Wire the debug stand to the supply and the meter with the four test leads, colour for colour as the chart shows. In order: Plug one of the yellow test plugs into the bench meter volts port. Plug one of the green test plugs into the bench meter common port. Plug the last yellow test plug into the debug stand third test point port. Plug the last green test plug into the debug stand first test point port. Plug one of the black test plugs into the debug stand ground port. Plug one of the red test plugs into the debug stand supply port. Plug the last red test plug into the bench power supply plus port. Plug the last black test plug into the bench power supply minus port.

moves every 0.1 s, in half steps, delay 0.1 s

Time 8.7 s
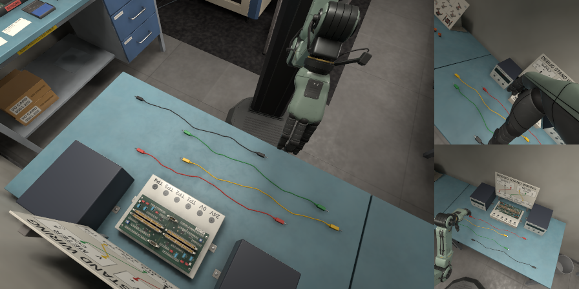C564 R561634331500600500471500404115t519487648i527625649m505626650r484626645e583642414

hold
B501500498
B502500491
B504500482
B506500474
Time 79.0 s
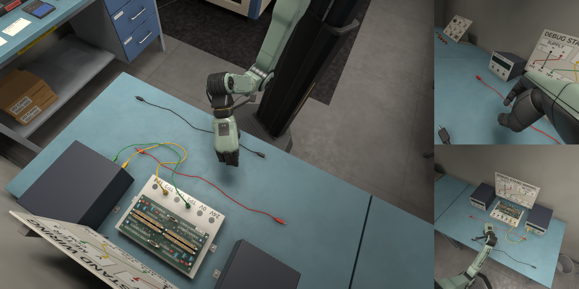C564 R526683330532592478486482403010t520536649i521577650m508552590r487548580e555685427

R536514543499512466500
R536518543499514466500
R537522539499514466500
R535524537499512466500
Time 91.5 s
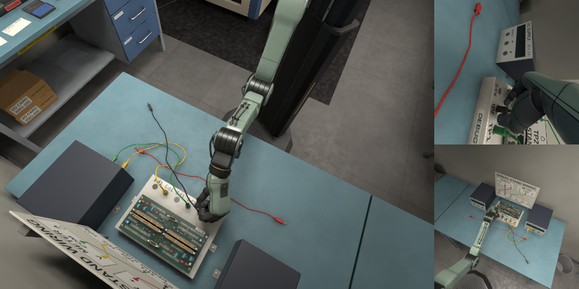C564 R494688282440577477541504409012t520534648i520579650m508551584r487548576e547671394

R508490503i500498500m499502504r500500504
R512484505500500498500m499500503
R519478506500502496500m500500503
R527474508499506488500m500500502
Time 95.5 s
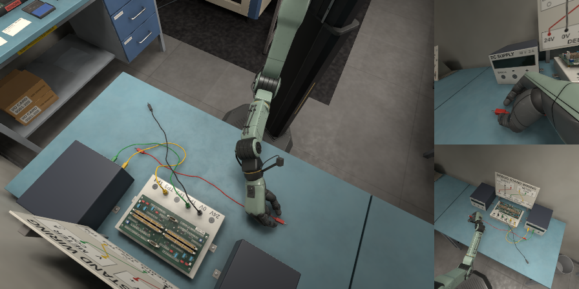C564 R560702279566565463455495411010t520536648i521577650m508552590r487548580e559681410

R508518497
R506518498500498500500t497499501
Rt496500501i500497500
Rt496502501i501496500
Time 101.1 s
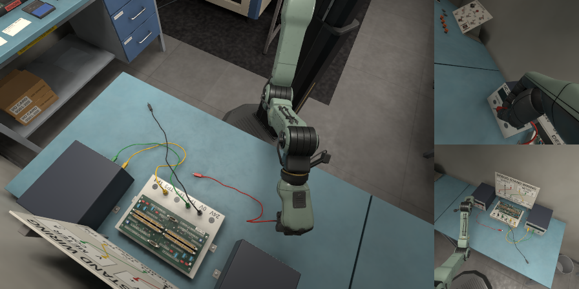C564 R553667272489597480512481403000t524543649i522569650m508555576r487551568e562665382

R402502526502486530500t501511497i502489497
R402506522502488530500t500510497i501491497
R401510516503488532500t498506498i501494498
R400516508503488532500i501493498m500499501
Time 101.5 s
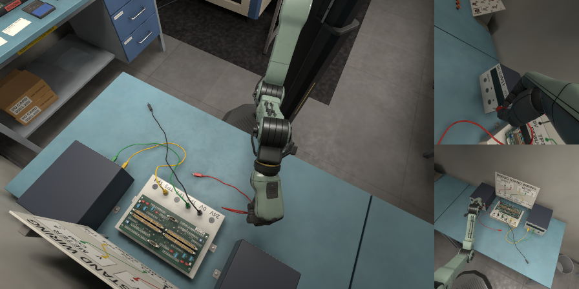C564 R527668277466592478527488405000t524543649i521570650m508554576r487551568e553667385

R404522502503488532500m500499502r500500501
R414534499501488532500t500508498i501491498
R430544500500490530500t500509497i501490497m500501500
R458548501502492522500t501511497i502489496r500500499
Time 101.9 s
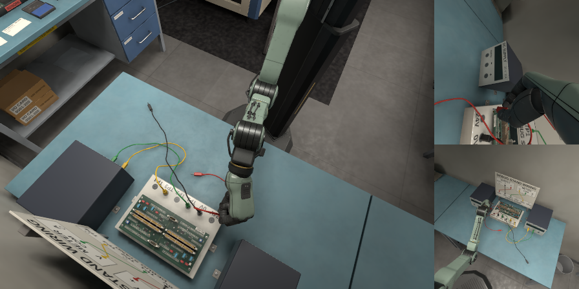C564 R509673277450583476537496407000t523543649i521570651m508553577r487551569e549667387

R482548500499494514500t501512497i502488496m500500499
R496538500499496508500t501511497i502490497
R500522500t499507498i501494498
R500510500t499505498m500500501r500500501
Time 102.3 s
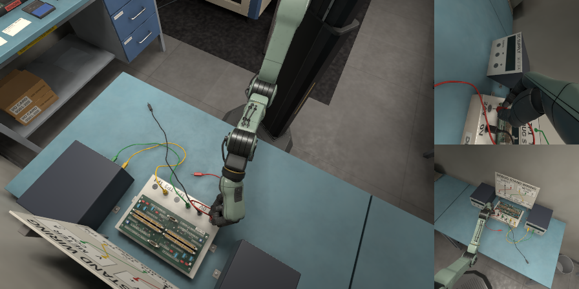C564 R505682277443578474541500409000t524543649i522570651m508554576r487551568e549670391

hold
Rt499506498m500500502r500499502
hold
R502500500500502502500
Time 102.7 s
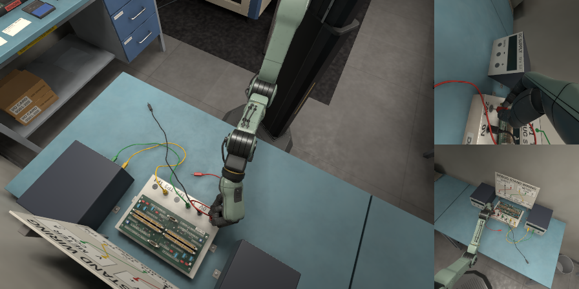C564 R505683277443578474541500409000t523542649i522570650m508554578r487551569e550670391

R502502498504502504500
R502502496506500503500
R502504498
R500508500
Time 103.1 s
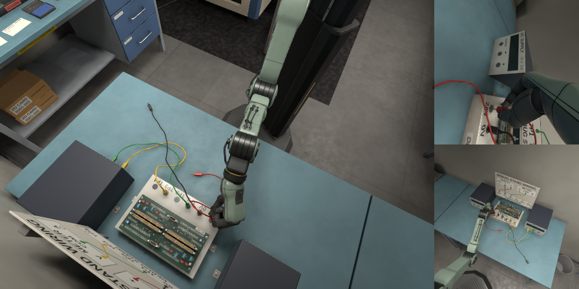C564 R505683277441577477540503408000t523542649i521570650m508554578r487550570e550669390

R500508500
R500508500
R500508500
R500508500
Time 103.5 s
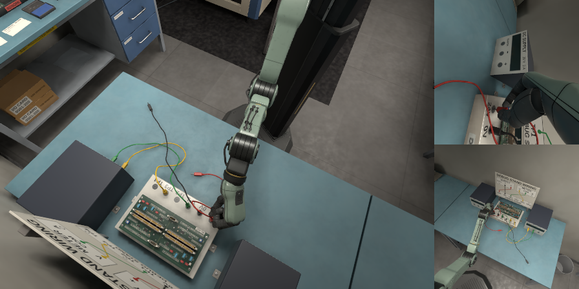C564 R505685276441577477540503408000t523542649i521570650m508554578r487550570e550670390

hold
Rt501508498i501492498
Rt501509498i501491498m500500499r500501499
Rt502510497i502490497m500500498
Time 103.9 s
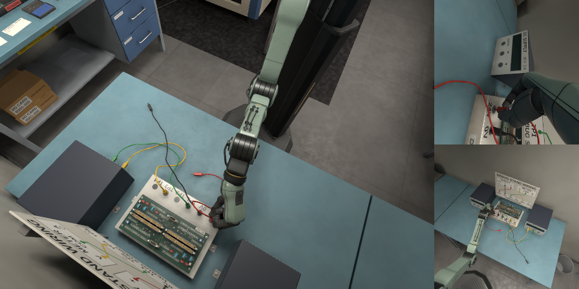C564 R505686276441577476540503408000t523543649i521570650m508554578r487550570e550670391

Rt502513496i502485495m500500499
R498506502t503522492i504477491
R498510504t504529488i506471487
R499516506t504530487i506471486m500500499r500500499
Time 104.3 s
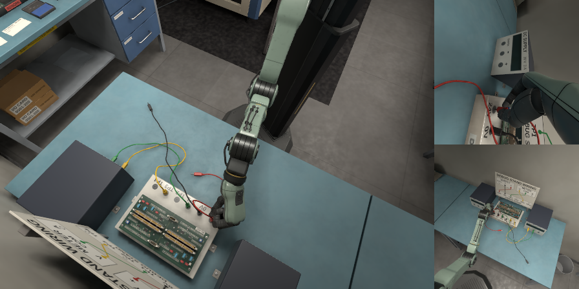C564 R505686277441577476540503409000t523544649i521569650m509554577r487551569e551670391

R499522506t503529488i506470486
R497526506
R495532506
R492532505
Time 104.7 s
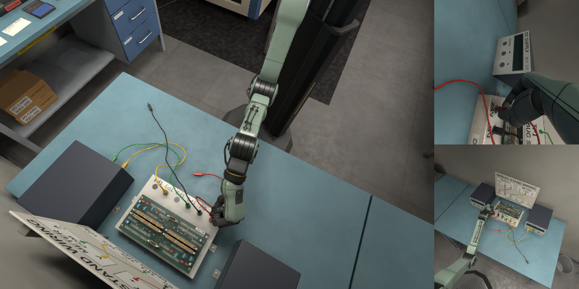C564 R505687277441577475540501409000t523544648i522569650m509554576r487551568e551671393

R490532505t500529487
R488532503
R488530503
hold
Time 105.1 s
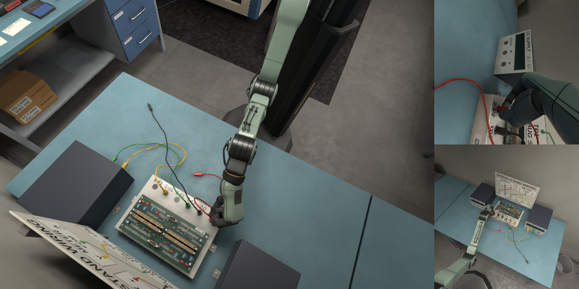C564 R505689277441577475541501409000t522545648i521570650m509554576r487551568e551671393

hold
R490524503
hold
R490522503
R494514502
R498506500
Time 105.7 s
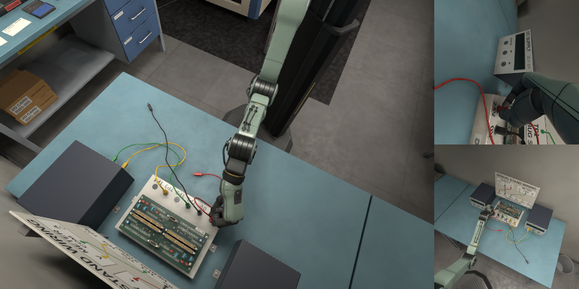C564 R505689277441577475540502409000t522546648i521570650m509554576r487551568e551671393

R500500500
R500496500t501522492i505476491
Rt500507498i501492498
R500498502t499500500i499500500
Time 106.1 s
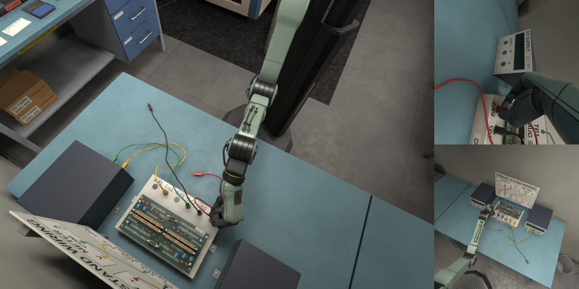C564 R505688277441577476540502408000t524545648i526570651m509554576r487551568e551671392

Rt498500499i496500499
Rt499500499i499500499
Rt499500499i499500499
Rt499497500i499502500
Rt499493500i499505499m500499503r500499503
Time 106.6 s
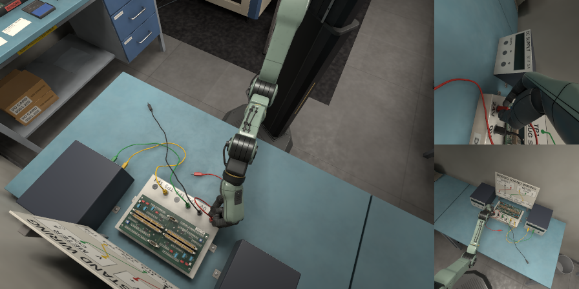C564 R505688277441577477540503408002t522543648i521573650m509554576r487551568e551671392

Rt498493501i499505500m500497505r500498507
Ri499503500m500499509r500497508
R500498500m499500505r500499507
R506492501i500499500m499500504r500499505
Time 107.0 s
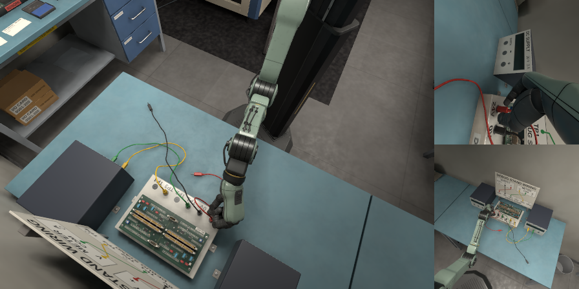C564 R505688277441577477540503408011t520535649i520578650m508552584r487548576e551671392

R513482507m500500503r500500503
R521464514
R526448524500502502500m500500503r500500501
R519434537499508506500m500500503
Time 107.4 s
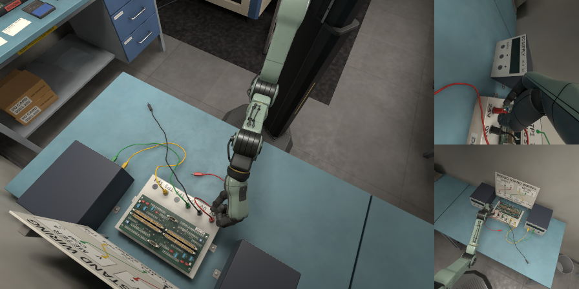C564 R508682280441577476540503408010t520535649i521577650m508552587r487548579e552671392

R508428548499512508500
R499428556499516510500m500501502
R491434563497518512500
R486462573497520512500
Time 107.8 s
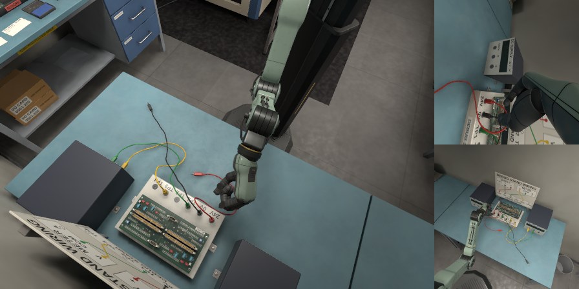C564 R509664293433571481529503404010t520535649i521577650m508552590r487548580e555673395

R485496580499520512500
R484532574499520514500
R485562563497520514500
R486580553497520514500
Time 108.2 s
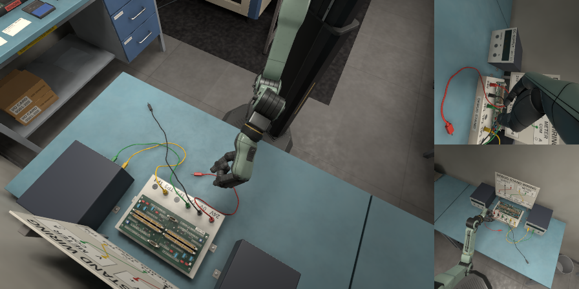C564 R505670309424565490515502401010t520535649i521577650m508552590r487548580e560681409

R488584545497518514500
R487582535497518514500
R484576525497516512500
R485564515499512510500
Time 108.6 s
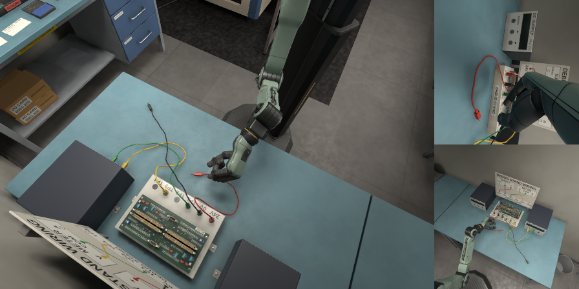C564 R502685317418558499502501400010t520535649i521577650m508552590r487548580e564685421

R489552509499508506500
R492534505
R494520502500502502500
hold
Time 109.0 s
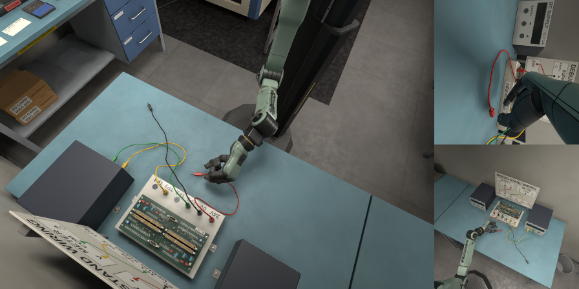C564 R499695319416554503497500400010t520535649i521577650m508552590r487548580e566686427

R500502500
hold
hold
R492506501
R484514501500500498500
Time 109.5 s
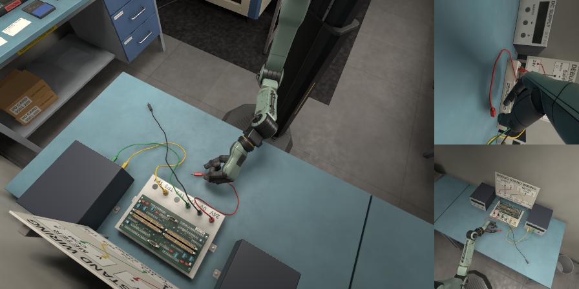C564 R499695319416554503497500400010t520535649i521577650m508552590r487548580e566686427

R476522502500498498500
R472526500
R478528500
R484522501
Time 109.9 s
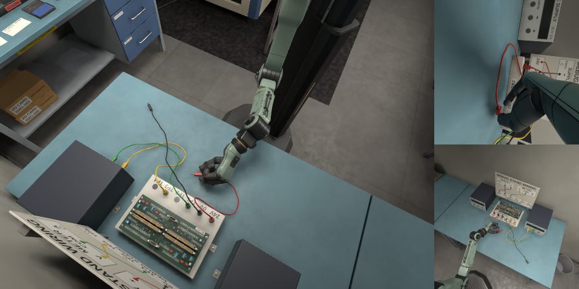C564 R493701319416555502497500400010t520535649i521577650m508552590r487548580e565686428

R490516501
R494510500
hold
hold
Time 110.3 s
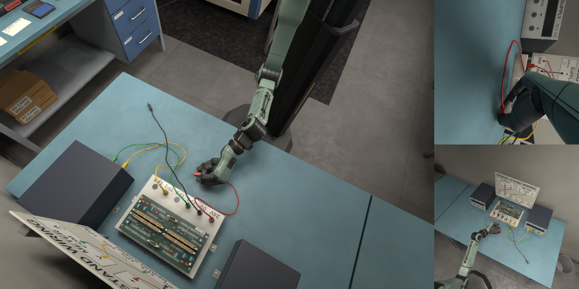C564 R492703319416554502498500400010t519535649i521576650m508552590r487548580e565686428

Rt500502500i500498500
Rt500505500i501495500
R498508502502500498500
Rt500505500i501494500
Rt500505500i501492500
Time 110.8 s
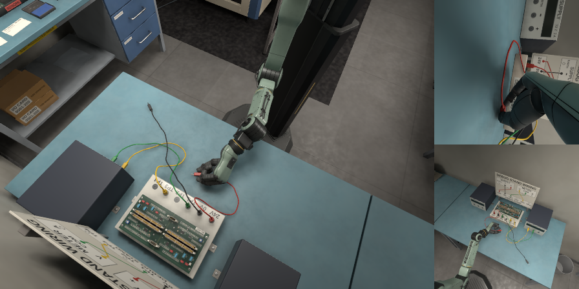C564 R492703319416554501498499400005t520540649i521575651m508552590r487548580e565686428

Rt500505500i501492499
Rt500505500i502490499
Rt500501499i501491498
Rt500505498i502488497m500500498r500500499
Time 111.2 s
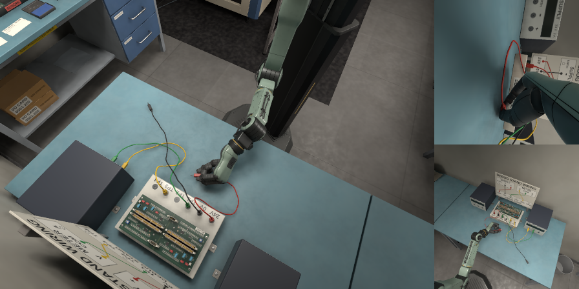C564 R492703319416554501498499400000t519543649i521572652m508552590r487548580e565686428

Rt501510496i503484494m500499496r500500496
R498508504t501514496i503483494
R498506504m500500496r500500496
R498500502i503483494m500500496r500500497
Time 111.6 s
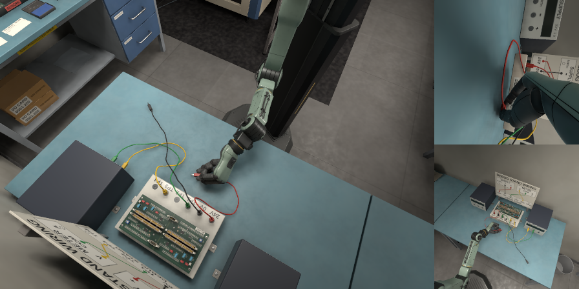C564 R492703319416554501498499400000t519544648i521570651m508552586r487548576e565686428

R498490502t502512496m500500496r500500497
R500478502m500500496r500500497
R500470500t502509497i502488496m500500496r500501497
R500470500t501506498i501492498m500500496r500501497
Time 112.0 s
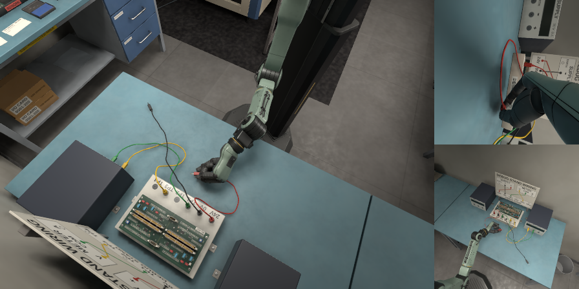C564 R492699319417555502498500400000t519543649i522569651m508552580r487549572e564686427

R500476500t501507498m500501497r500501498
R500486500r500502499
R500492500m500501500
hold
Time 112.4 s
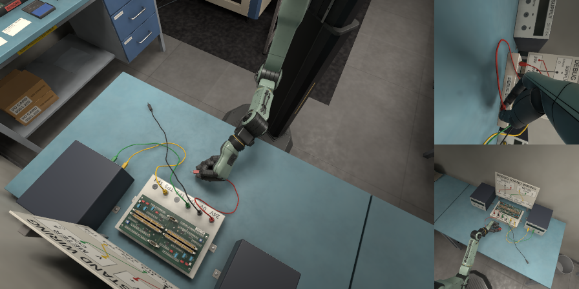C564 R492695319417555502498500400000t519543649i521570651m508553578r487550570e564685426

R500500500
hold
R502500500
R508494499
R518486497500496500500
R536474495500486500500
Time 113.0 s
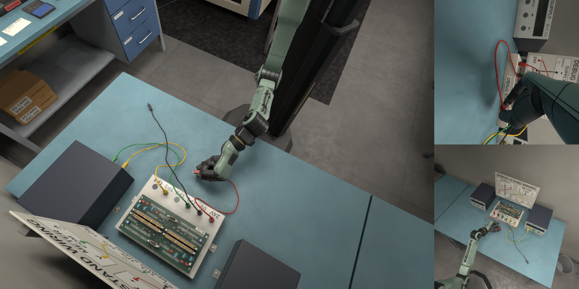C564 R493695319416555502498500400000t519543649i521570651m508553578r487551570e564685426

R553464492500476500500
R567454486500470500500t502508498
R573450482500468500500t502510497i501490497r500500499
R576454478500466500500t502511497i502488496m500500499
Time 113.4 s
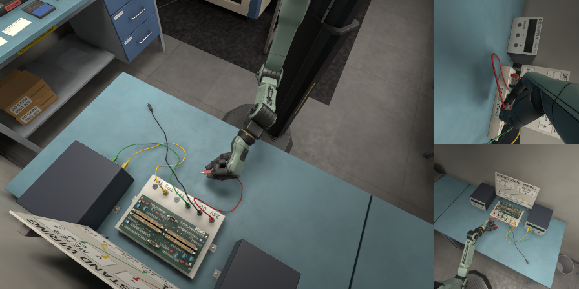C564 R504687316417555488514500401000t519543649i521570651m508553578r487551570e566686428

R578460471500466500500t502512497i502487496m500501498r500500498
R579468463500466500500t502513496i502486495
R576478453500466500500t502515495i502485495
R570494444500466498500
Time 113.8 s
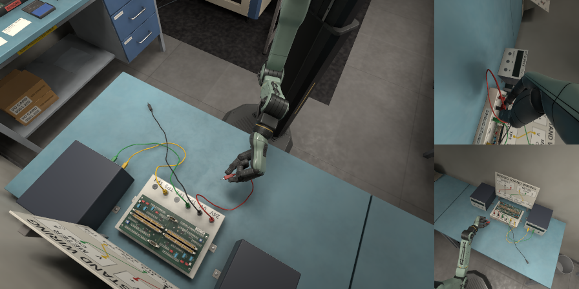C564 R523677308423554465542500409000t520543649i521569651m508554576r487551568e567686426

R561512437500464498500t502514496
R550528432498464500500
R538540429498464500500
R530546425500464498500
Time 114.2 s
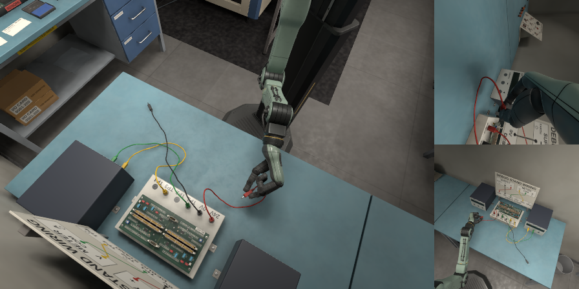C564 R535680295433554449561501421000t520543649i521569651m508554576r487551568e566685422

R524548424500464498500
R514546427500464498500
R502538432500466498500
R491526443498474500500
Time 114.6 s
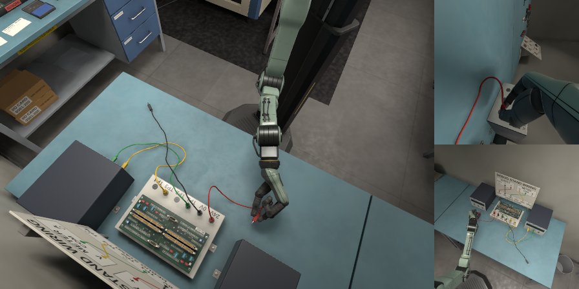C564 R542690278449554433580501440000t520543649i521569651m508554576r487551568e563682412

R482518457498484500500
R486510471500492498500
R491504483500496498500
R495502492t502512496i502487496r499501500
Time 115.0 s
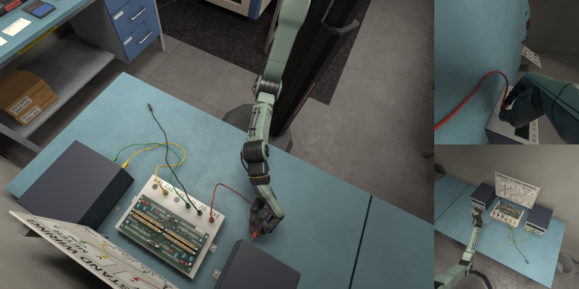C564 R540694267459554427587500451000t520543649i521569651m508554576r487551568e558677402

Rt502508498i501491498
Rt502507498i501492498r500500501
Rm500499501
Rm500499502r500499502
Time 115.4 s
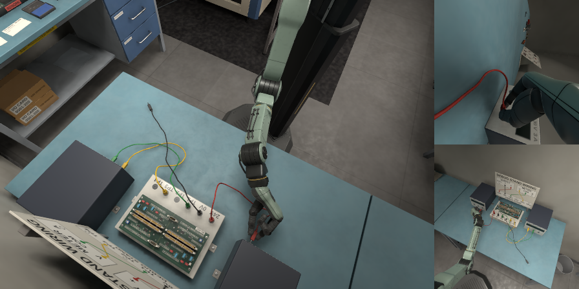C564 R539695267459554426587500452000t520543649i521570652m508554576r486552568e558677402

hold
R500500500498498500500
R498500498
R498500498498496502500
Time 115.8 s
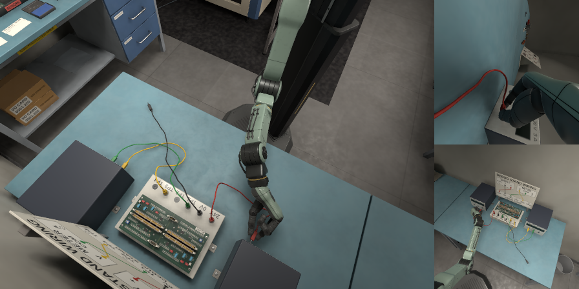C564 R539695267460553426588500452000t520543649i521570652m508553578r486551570e558677402

R498498498
R496498496
R493498493
R495500490
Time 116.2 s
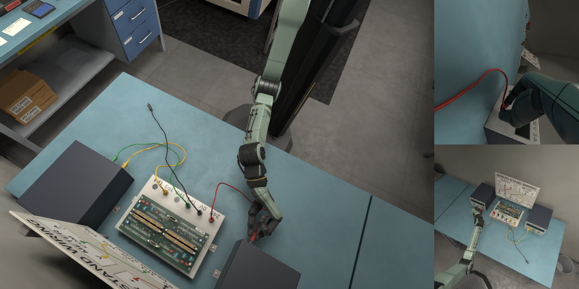C564 R538694266460553425589500454000t520543649i521570652m508553578r486551570e557677401

R495500490
R495500492
R496500494
Rt500509497i501491497
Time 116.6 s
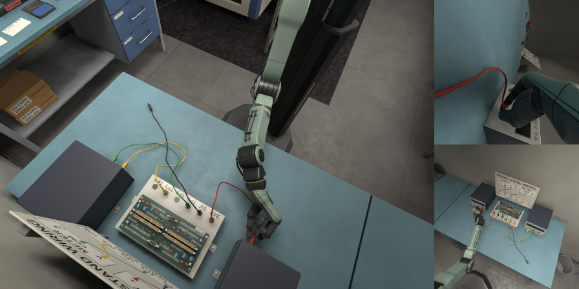C564 R538694264461553425589500454000t521543649i521570651m508553578r486551570e556676399

Rt501510497i502489497m500500499r500500499
Rt500511496i502488496
Rt501512496i502486495m500501498r500501498
Rt501516495i503482494m500500499r500501499
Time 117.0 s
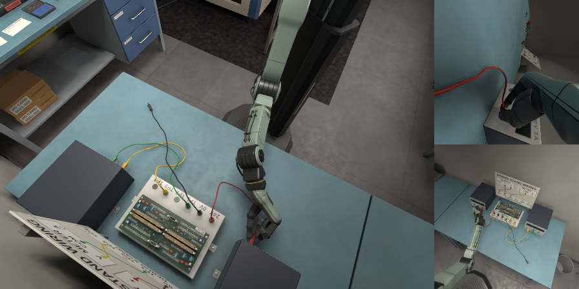C564 R538694264461553425589500454000t521543648i521569651m508553577r486551569e556676399

R496500494t503526490i505474489
R493500493t503531487i506469486
R491500489i506468486
R489500485
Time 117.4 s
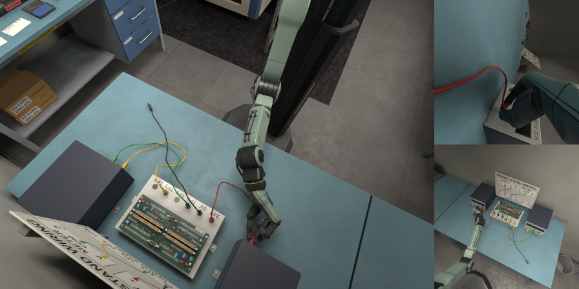C564 R537694263461553425589500454000t520544648i521569651m508554577r486552568e556675398

R487500483
R484500481
R484502479
R487504483
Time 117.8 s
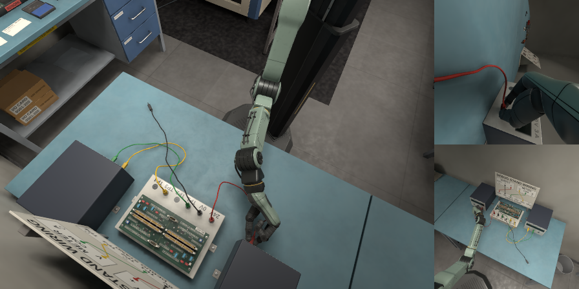C564 R536694261461553425589500454000t521545648i522569651m508554577r486552568e555674396

Rt502529488i506467484m500501499r500500499
hold
hold
R493502491
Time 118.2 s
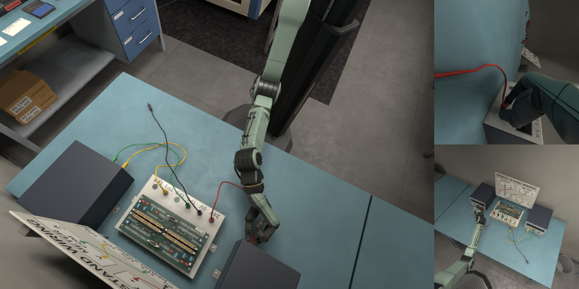C564 R536694261461553425589500454000t521545648i522569651m508554576r486552567e555674396

R498502496
R500500500
R500500502t502522492i504475490
R500500502t501508498i502491498
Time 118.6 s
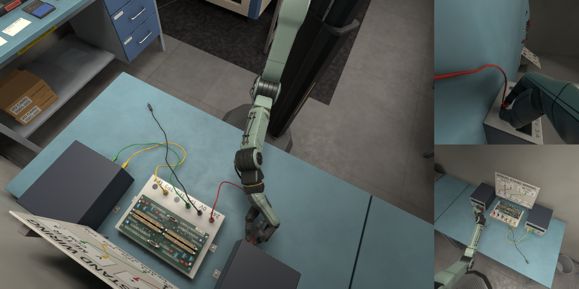C564 R536694262461553425589500454000t520544648i522569651m508555576r486552567e555675397

Rt501500500i499500500
Rt500499500i499500500
Ri499500499
Rt500499499i500500499
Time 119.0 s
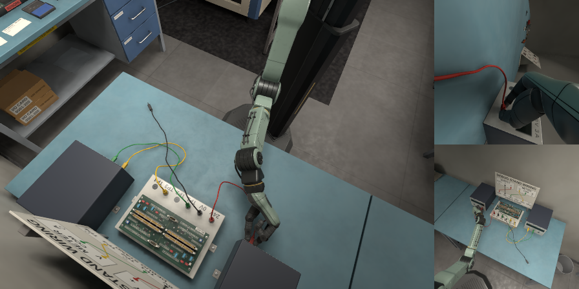C564 R536694262460553425589500454002t520542649i521571652m508554576r486552567e556675398

Rt501498499i500502499
Rt501493500i500507499m500498503r500499504
Rt500492501i499508499m500499505r501497507
Rt499495501i499504500m500499509r501497508
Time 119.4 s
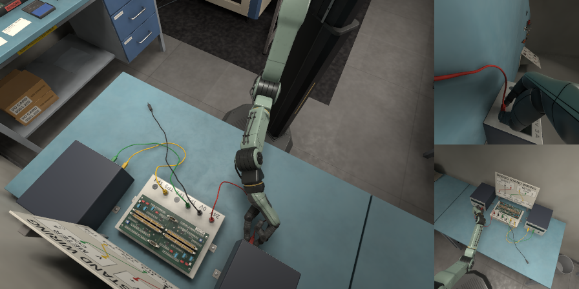C564 R536694262460552425589500454007t521538648i521575650m508553577r486551569e556675398

R502498502t499499500m500501506r500498508
R505494508i500498500m500500503
R507488517m499500503
R507478536r500500502
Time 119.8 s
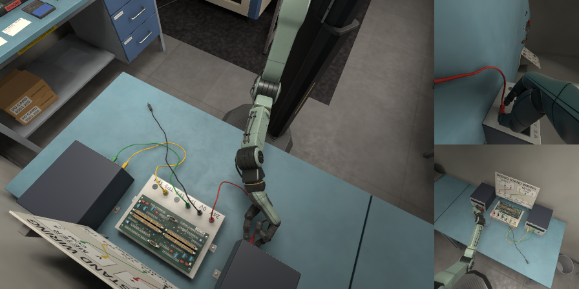C564 R537693264460553425589500454011t520536648i521577650m508553585r486548578e556676399

R500464552498504500500
R481458564500514500500m500500503
R464456569500524500500
R455458568500532500500
